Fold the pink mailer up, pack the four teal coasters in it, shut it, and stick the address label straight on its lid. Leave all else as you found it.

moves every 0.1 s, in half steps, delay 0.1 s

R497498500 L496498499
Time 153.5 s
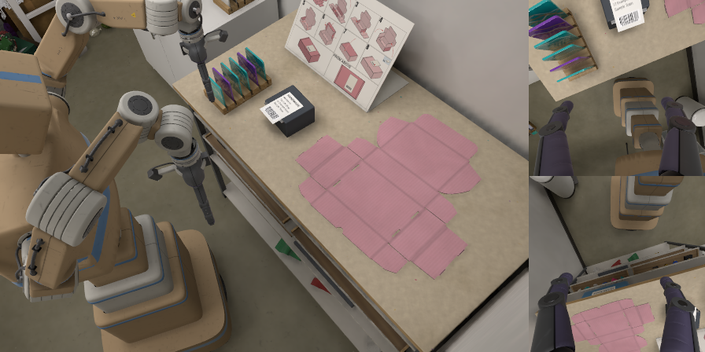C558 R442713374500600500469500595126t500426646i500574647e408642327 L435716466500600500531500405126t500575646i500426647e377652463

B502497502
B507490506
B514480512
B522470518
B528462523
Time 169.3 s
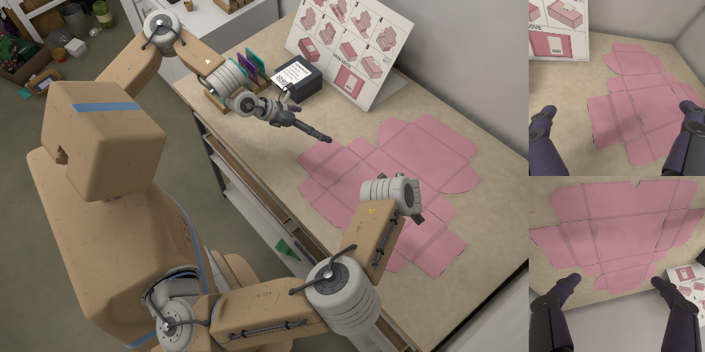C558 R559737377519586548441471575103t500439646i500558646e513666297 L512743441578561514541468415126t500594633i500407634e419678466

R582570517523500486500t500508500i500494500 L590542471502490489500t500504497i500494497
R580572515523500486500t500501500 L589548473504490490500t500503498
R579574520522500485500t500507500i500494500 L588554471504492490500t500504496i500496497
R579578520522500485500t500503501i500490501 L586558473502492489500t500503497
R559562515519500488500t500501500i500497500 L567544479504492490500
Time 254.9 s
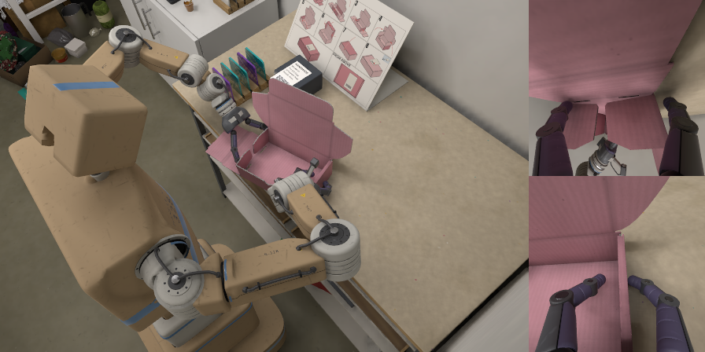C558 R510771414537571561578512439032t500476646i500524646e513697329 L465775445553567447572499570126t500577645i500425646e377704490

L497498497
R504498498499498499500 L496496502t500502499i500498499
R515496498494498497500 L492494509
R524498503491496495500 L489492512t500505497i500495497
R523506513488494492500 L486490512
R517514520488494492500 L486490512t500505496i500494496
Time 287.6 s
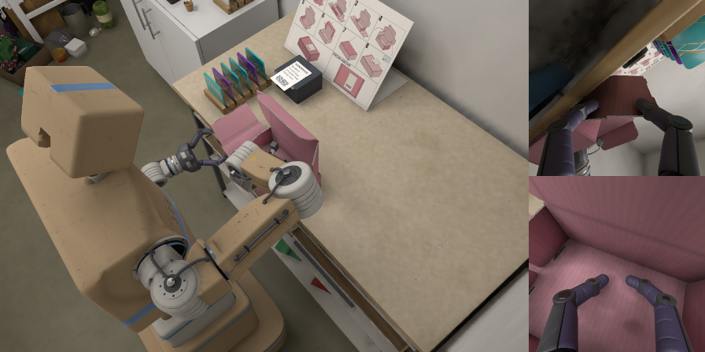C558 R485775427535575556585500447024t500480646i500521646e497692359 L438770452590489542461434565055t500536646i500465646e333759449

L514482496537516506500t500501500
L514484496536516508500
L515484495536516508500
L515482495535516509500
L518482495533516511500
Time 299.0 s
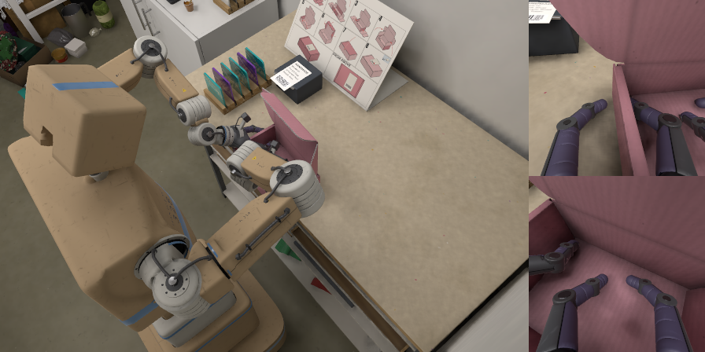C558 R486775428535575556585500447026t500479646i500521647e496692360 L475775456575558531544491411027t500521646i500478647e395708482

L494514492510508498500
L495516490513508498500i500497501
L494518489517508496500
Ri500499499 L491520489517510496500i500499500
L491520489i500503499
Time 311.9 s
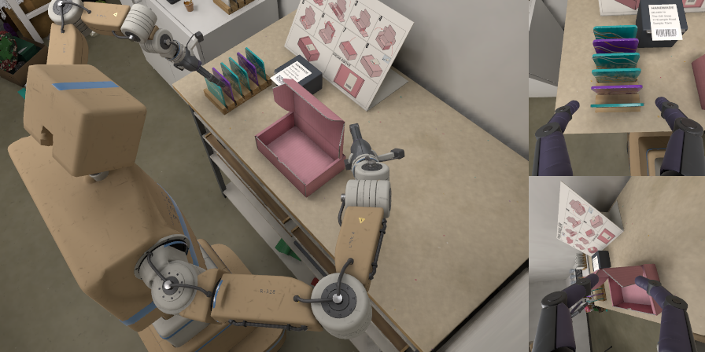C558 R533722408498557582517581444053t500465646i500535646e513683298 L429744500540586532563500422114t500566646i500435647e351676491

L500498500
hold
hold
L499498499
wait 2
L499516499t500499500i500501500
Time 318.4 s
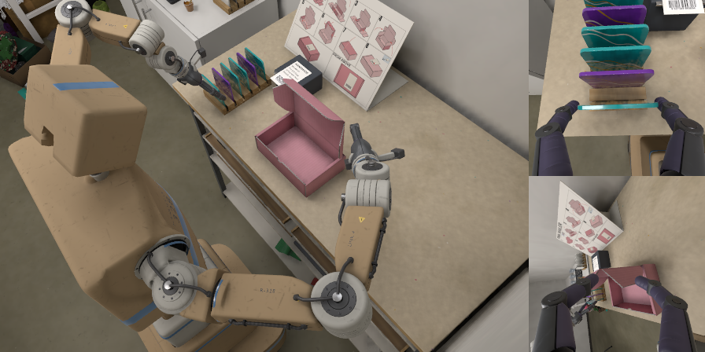C558 R533722409498558582517581443053t500465646i500535646e513682298 L428758499539586532563500422112t500564646i500435647e352681492

hold
Lt500495500i500505500
hold
Li500505500
Lt500498500i500505500
Lt500498500i500505500
Lt500498500i500505500
Lt500501500i500502500
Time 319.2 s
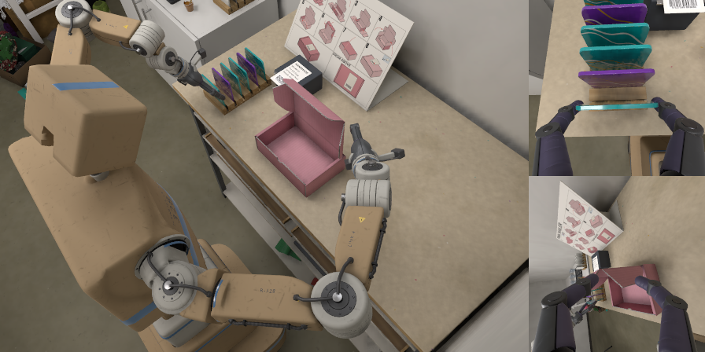C558 R533722409498558582517581443053t500465646i500535646e513682298 L428758499539586532563500422099t500559646i500443646e352681492

Lt500497501i500507501
Lt500492501i500512501
Lt500490501i500514501
L499484499t500490501i500515501
L499452499t500489501e501472493
L497422497e497456489
L498410496
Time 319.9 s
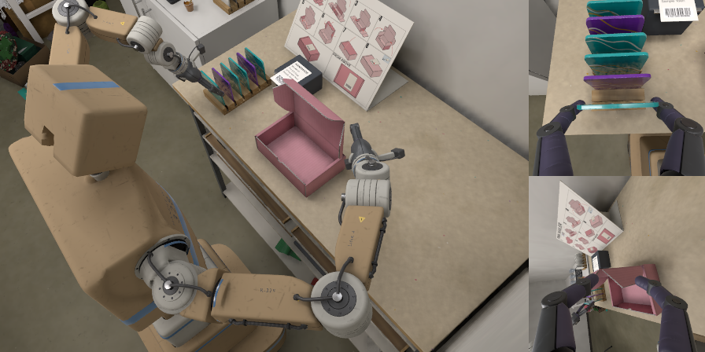C558 R533722409498558582517581443053t500465646i500535646e513682298 L428752499539586532563500422097t500558646i500445647e352679492

L500410497
L500410500e500446479
L499424499e499452480
L499454499e504472487
hold
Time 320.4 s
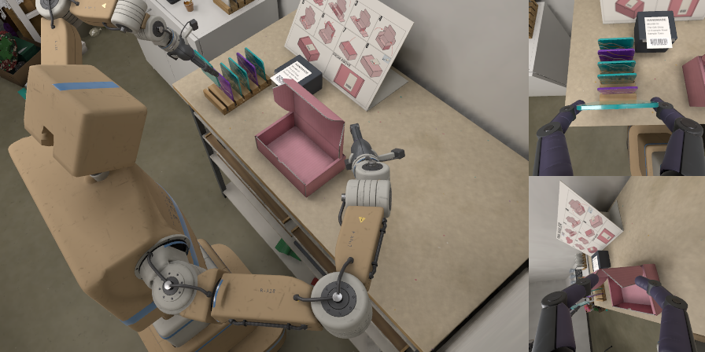C558 R533722408498558582517581443053t500465646i500535646e513682298 L428731499539586532563500422097t500558646i500445647e349667488

hold
L499498499
hold
hold
L497496497
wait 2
L537498477499502501500
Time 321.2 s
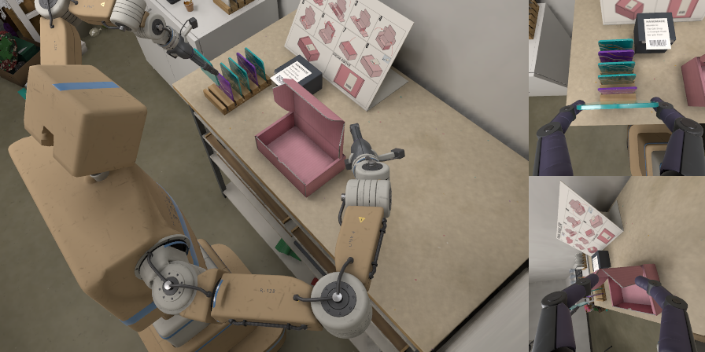C558 R533722409498558582517581443053t500465646i500535646e513682298 L428731499539586532563500422097t500558646i500445647e349666487

L575498455499506501500
L594498440499508501500
L590498436500508500500
L584500427500508500500
L579500423500510500500e593484462
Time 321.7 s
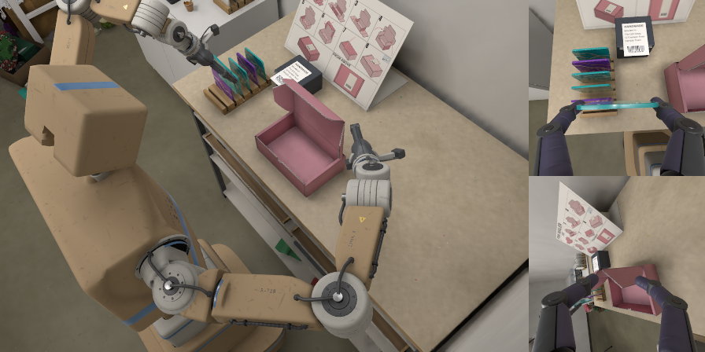C558 R533723409498558582517581443053t500465646i500535646e513682298 L446731488539587529559501419097t500558646i500445647e368661484

L572500417499508499500e588484456
L565502413
L560502409499502499500
L557502406499502501500
L553504405
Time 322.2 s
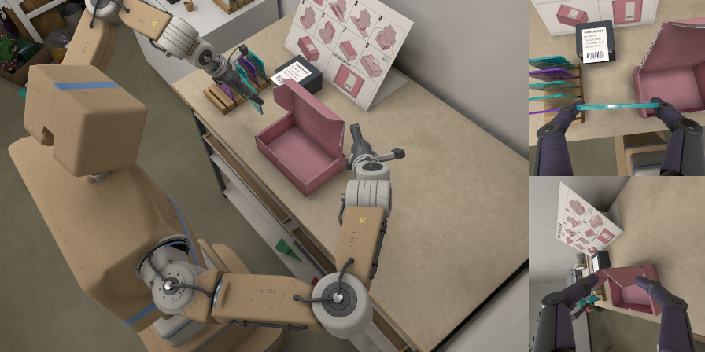C558 R533722408498558582517581443053t500465646i500535646e513682298 L465732467540588527555500417097t500558646i500445647e391657472

L549508404e568490418
L547514405499500499500e561494415
L545522408
L537544417
L526566435
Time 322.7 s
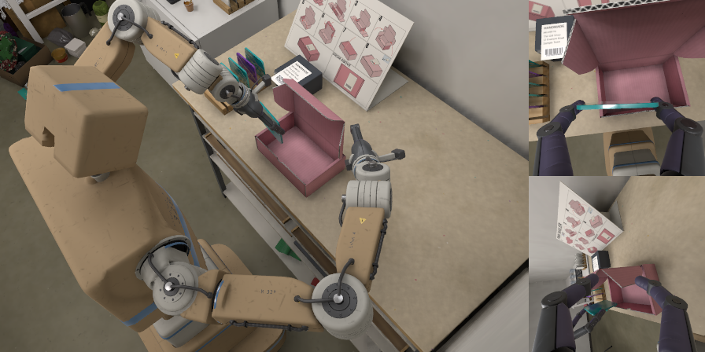C558 R533722408498558582517581444053t500465646i500535646e513682298 L479736442539588526555500417097t500558646i500445647e409656451

L515588462
L504594490
L505574507
L514544515
L527522521
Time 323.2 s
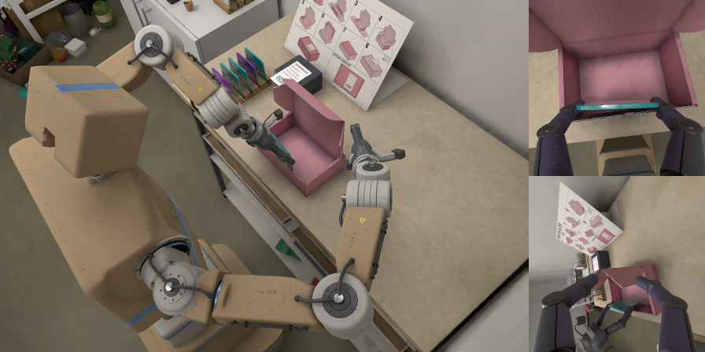C558 R533722408498558582517581443053t500465646i500535646e513682298 L484757433539588526555500417097t500558646i500445647e420670445

L535516526
L538520526
L534528525
L529538521e514550496
L524542519e514560499
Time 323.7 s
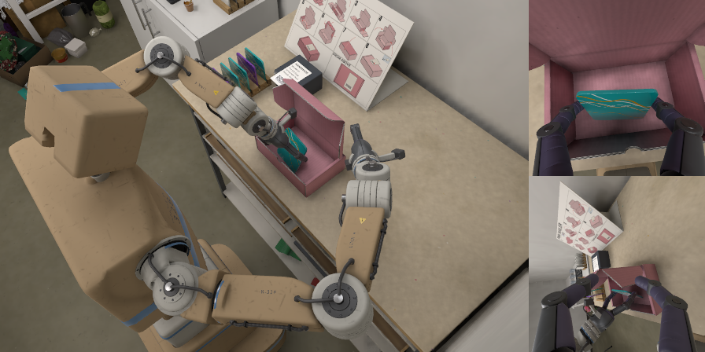C558 R533722408498558582517581443053t500465646i500535646e513682298 L493763439539588526555500417096t500558646i500445647e423677443

L518546513e513564498
L512544511t500493501i500512501e510556495
L503526505t500498500i500504500e505536497
Lt500501500i500499500
L496498502t500503500i500497500
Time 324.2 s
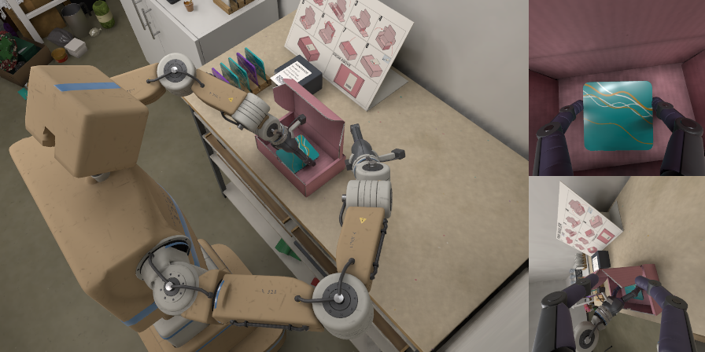C558 R533723408498558582517581443053t500465646i500535646e513682298 L498774443539588526555500416097t500558646i500444647e425690443

Lt500505500i500495500
Lt500506500i500493500
Lt500503500
Li500497500
hold
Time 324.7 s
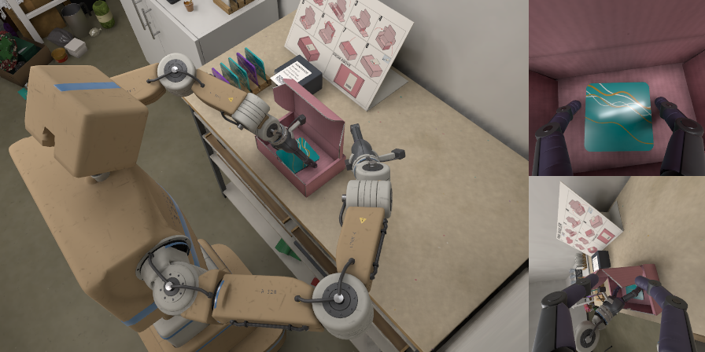C558 R533722408498558582517581444053t500465646i500535646e513682298 L498774443539588526555500416112t500565646i500436647e425690444

hold
L494490497
L485456492500496500500
L474420487500492500500
L460404491500492500500
L445406499501492499500
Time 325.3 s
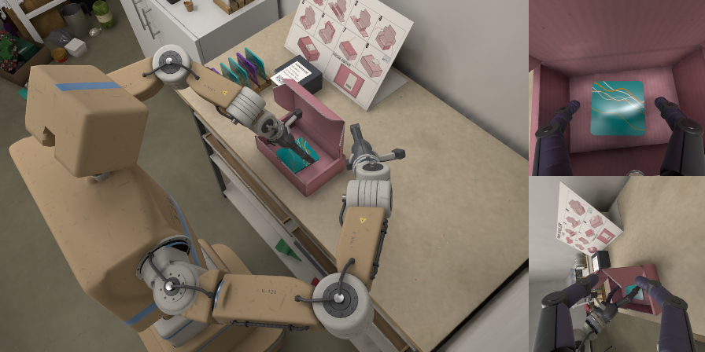C558 R533722408498558582517581444053t500465646i500535646e513682298 L495764441539588527558500418112t500565646i500436647e424684445

L434418513501492499500e466432532
L425430530501492499500e457430539
L421450552e447438550
L424468569501498501500e439452559
L428480583e436470566
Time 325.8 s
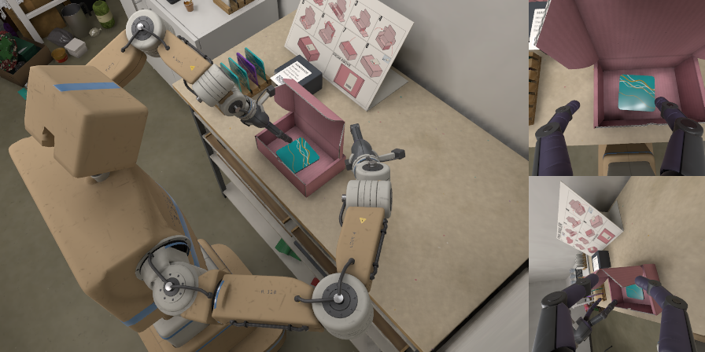C558 R533722408498557582517581444053t500465646i500535646e513682298 L478747448539587530562500421112t500565646i500436647e414666455

L435484587i500499500e433484569
L440488588500498500500
L441492590
L445494591
L446496594
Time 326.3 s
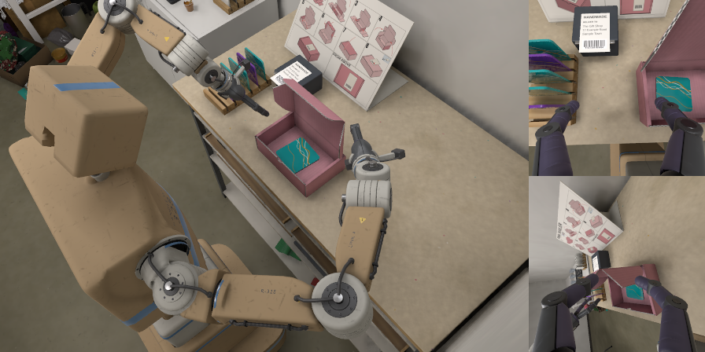C558 R533722408498558582517581444053t500465646i500535646e513682298 L463744471539587531562500422113t500565646i500435647e395662473

L447496592
L448496593
L450496595e430514534
L451498596501498499500t500501500
L454496596
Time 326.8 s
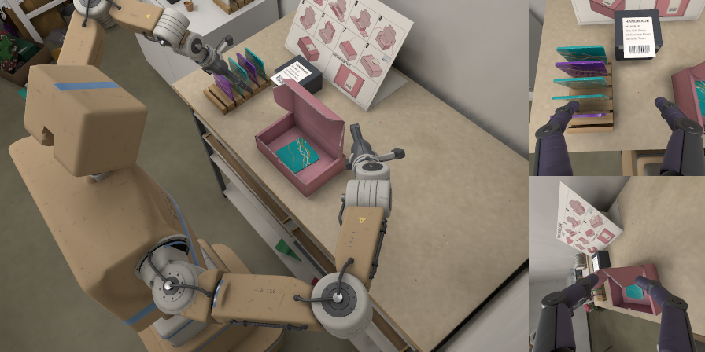C558 R533722408498558582517581444053t500465646i500535646e513682298 L450744496539587531562500422113t500565646i500435647e374666485

L460498590
L475498558
L491498519
hold
hold
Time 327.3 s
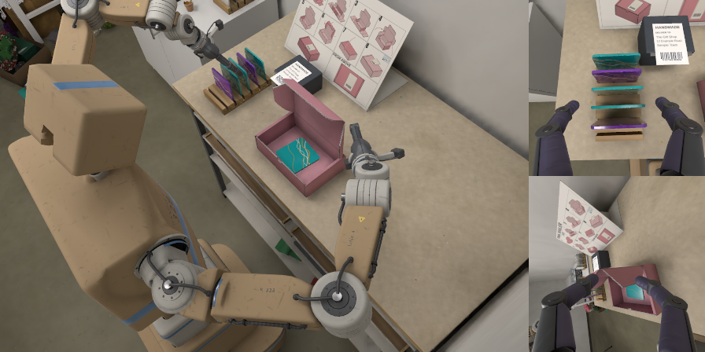C558 R533722409498558582517581443053t500465646i500535646e513682298 L443744511539587531563499422114t500566646i500435647e363670489

L499514499t500498500i500501500
L497534500t500494501i500507501
L497544500t500499500i500501500
L497544500
L496544499
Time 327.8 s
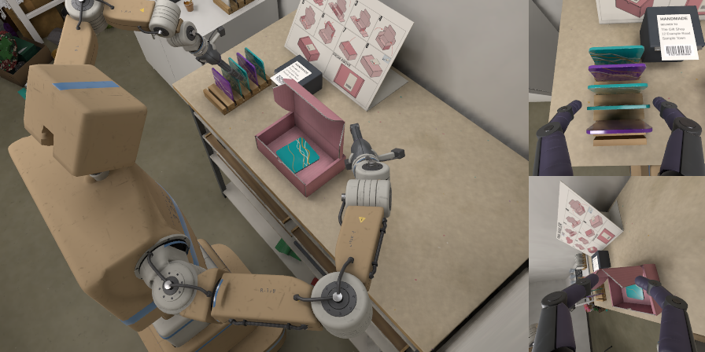C558 R533722409498558582517581443053t500465646i500535646e513682298 L443751511539587531563500422108t500563646i500438647e364673490

L494540500
L497524500
hold
hold
Lt500496500i500504500
hold
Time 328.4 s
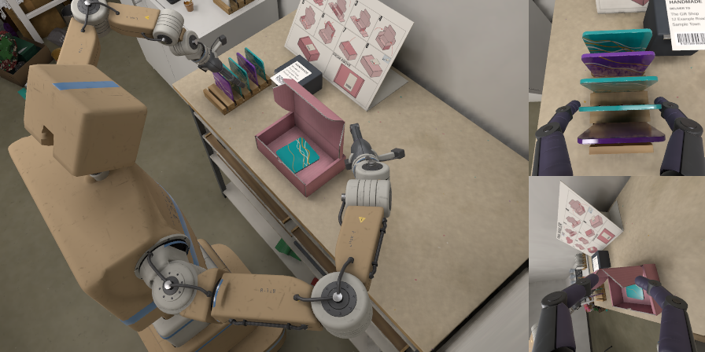C558 R533722408498558582517581443053t500465646i500535646e513682298 L443758512539587531563500422111t500564646i500437647e364677491

Li500504500
Lt500497500i500504500
Li500504500
Lt500497500i500504500
Lt500497500i500505500
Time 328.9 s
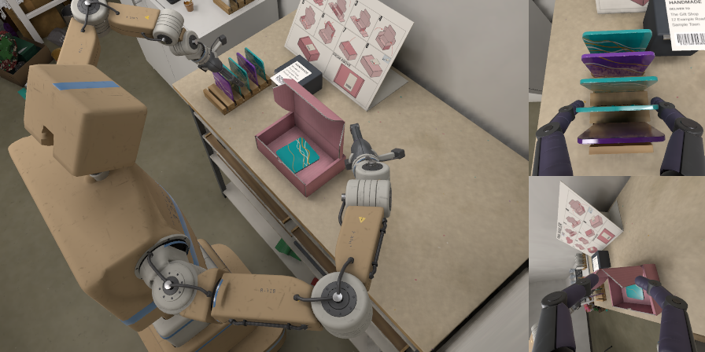C558 R533722408498558582517581443053t500465646i500535646e513682298 L443758512539586531563500422099t500559646i500443647e364677491

Lt500502500
Lt500499501i500504501
Lt500494501i500509501
L497492497t500489501i500513501
L499462499
L499428499t500490500i500514500
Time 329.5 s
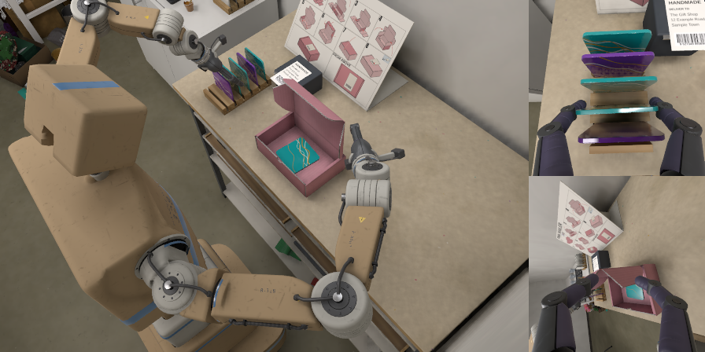C558 R533722409498558582517581443053t500465646i500535646e513682298 L443757512539587531563500422092t500556647i500447647e364677491

L497410497t500492500i500512500
L497410497t500492499i500511499
L500410497t500491499i500510498
L499428499t500501499i500505499
L499462499t500497500i500505500
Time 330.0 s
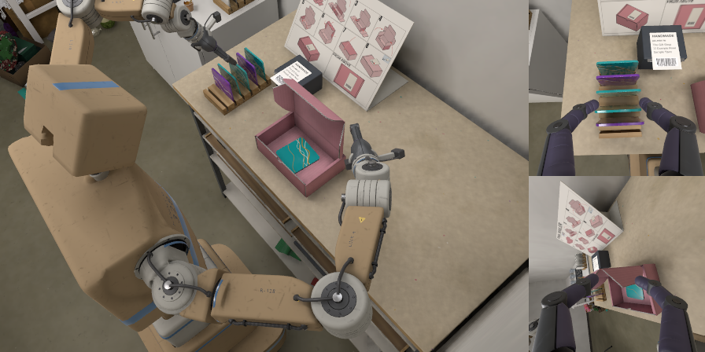C558 R533722408498558582517581443053t500465646i500535646e513682298 L443735511540586531563499422057t500540646i500467646e362668488

Lt500495500i500504501
Lt500495500i500504500
Lt500495500i500505500
L497496497t500510500i500483500
L497496497t500520500i500470500
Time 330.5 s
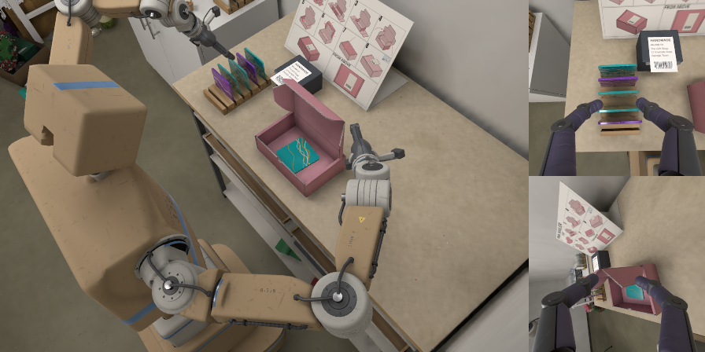C558 R533722409498558582517581443053t500465646i500535646e513682298 L443733512539587531563500422048t500536646i500472646e362665487

Lt500532500i500461500
Lt500527500i500472500
hold
Lt500505500i500492499
Lt500502499
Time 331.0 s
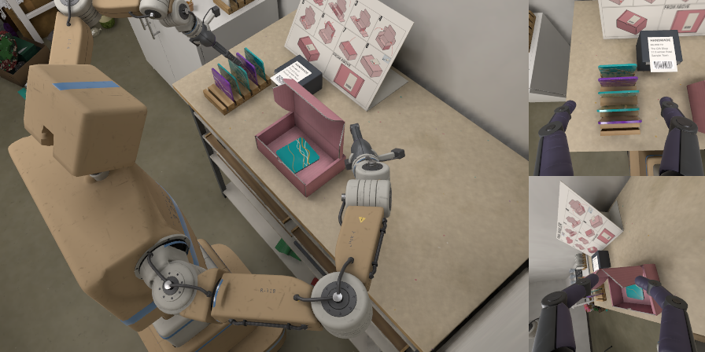C558 R533722408498558582517581443053t500465646i500535646e513682298 L443732511539586531563500422126t500573646i500429647e362665487

Lt500502499
Lt500501500
L499520499t500494500i500505500
L500562500t500494500
L500572500t500495500i500505500
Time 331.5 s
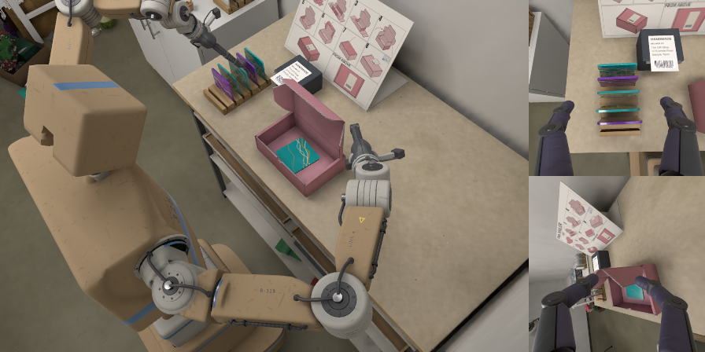C558 R533722408498558582517581443053t500465646i500535646e513682298 L443736511539586531563500422125t500571646i500429647e362666488

L499542499t500496500i500504500
L497508497500500500500t500500501i500502501
Lt500496501i500507502
Lt500501500i500501500
Lt500497501i500506501
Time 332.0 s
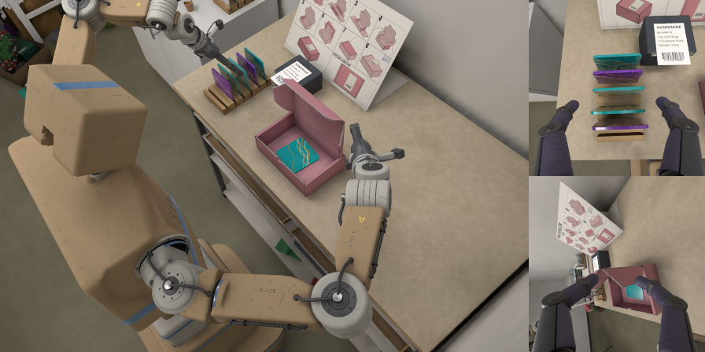C558 R533722408498558582517581443053t500465646i500535646e513682298 L443744512539587531563500422113t500566647i500436648e363671489

Lt500501499i500496499
L493504496t500497500i500502500
L485520489t500500499i500500499
L484530488t500496501i500507501
L490532493t500499500i500499500
L497532497t500500499i500497499
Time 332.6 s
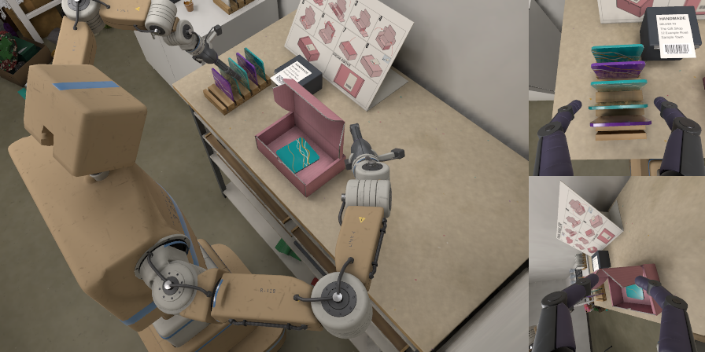C558 R533722408498558582517581443053t500465646i500535646e513682298 L441749510539587531563500422107t500563647i500440648e361673490

L499532499t500502499
L499530499i500498499
L497530497
L497524497
hold
